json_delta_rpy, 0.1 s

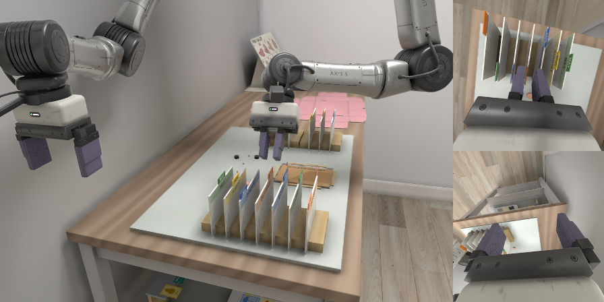R 580 -222 1005, 0 0 -100, 0 -100 0, 94. L 311 45 929, 57 0 -82, 0 -100 0, 18. Base. Camera 949 199 1224, -85 -34 -40, -34 94 -6

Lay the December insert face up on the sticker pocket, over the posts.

{"left": {"position": {"x": 0.0, "y": -0.1, "z": -5.0}}}
